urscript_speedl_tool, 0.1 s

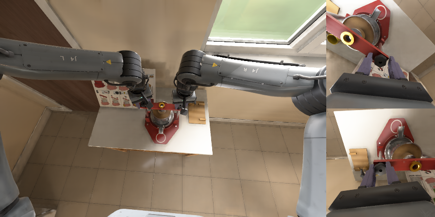R 88 543 258, 0 100 0, -100 0 -8, 31. L -102 543 270, 0 100 0, -92 0 -38, 46. Base. Head 4 66. Camera 802, 0 91 41, 100 0 0

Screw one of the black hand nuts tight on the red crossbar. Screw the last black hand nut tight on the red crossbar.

speedl(in_tool([-0.004, 0.002, -0.001, 0.00, 0.00, 0.07]), a=5) # right
rq_move(130) # right
speedl(in_tool([-0.005, -0.003, -0.006, 0.00, 0.00, 0.00]), a=5) # left
rq_move(131) # left
set_base([0.000, 0.000, 0.00])
set_head([0.00, 0.00])
